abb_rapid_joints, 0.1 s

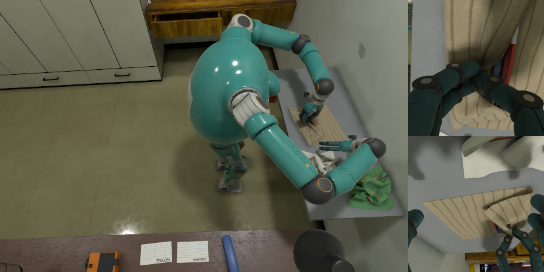R joints 55 73 -53 99 -71 66 29, 447 -234 903, -1 53 -85, -100 0 1, 119, tips 0 -69 145, 12 68 147, -12 67 147. L joints 80 19 -69 96 -107 93 104, 361 -68 873, -1 -2 -100, 97 23 -1, 0, tips 0 6 146, 12 -5 148, -12 -5 147. Torso joints 483. Base. Camera -124 -741 1840, -3 53 -85, 100 -2 -5
T_ROB_R: MoveAbsJ [55.5,72.9,-52.7,98.9,-70.5,66.0,29.4], vmax, fine, tool0;
T_ROB_R: g_MoveTo 119.1;
T_ROB_R: Set_thumb [0.0,-68.8,145.2];
T_ROB_R: Set_index [11.5,67.5,146.7];
T_ROB_R: Set_middle [-11.5,67.4,146.6];
T_ROB_L: MoveAbsJ [79.5,18.7,-69.4,96.3,-106.9,93.0,103.7], vmax, fine, tool0;
T_ROB_L: g_MoveTo 0.0;
T_ROB_L: Set_thumb [0.0,6.5,146.3];
T_ROB_L: Set_index [11.5,-4.7,147.8];
T_ROB_L: Set_middle [-11.5,-4.9,146.8];
Set_torso [482.9];
Set_base [0.0,0.0,0.0];

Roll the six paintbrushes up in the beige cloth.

T_ROB_R: g_MoveTo 118.8;
T_ROB_R: Set_thumb [0.0,-68.7,145.2];
T_ROB_R: Set_index [11.5,67.0,146.7];
T_ROB_R: Set_middle [-11.5,67.0,146.4];
T_ROB_L: MoveAbsJ [79.8,18.9,-69.0,95.8,-106.5,93.1,103.1], vmax, fine, tool0;
T_ROB_L: Set_thumb [0.0,-11.8,136.7];
T_ROB_L: Set_index [11.5,10.5,140.7];
T_ROB_L: Set_middle [-11.5,8.4,140.6];
